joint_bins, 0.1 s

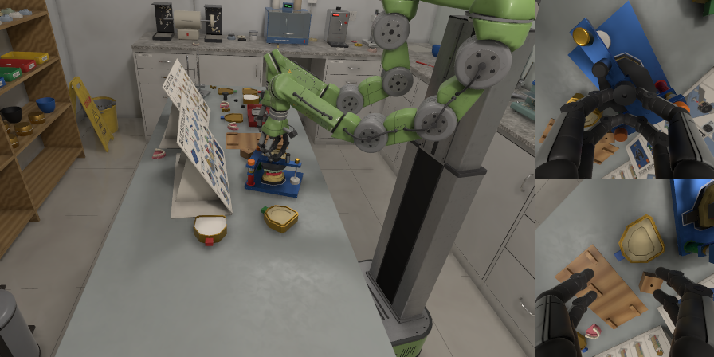R joints 27 -20 65 72 110 160 38, 415 -371 128, 0 0 -100, 71 71 0, 86, tips 19 -51 147, 18 51 147, -18 51 147, -18 -51 146. L joints -42 19 30 62 134 133 20, 472 -167 114, 5 -11 -99, 90 44 0, 24, tips 22 19 147, 18 -21 148, -18 -6 142, -18 4 142. Torso joints 789. Base. Camera 811 875 710, -26 -80 -54, -96 27 5

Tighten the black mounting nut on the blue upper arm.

128 128 128 128 128 128 128 174 128 128 128 128 128 128 128 128 128 128 128 128 128 128 128 128 128 128 128 19 128 142 133 127 111 136 128 112 134 128 144 135 128 128 128 128
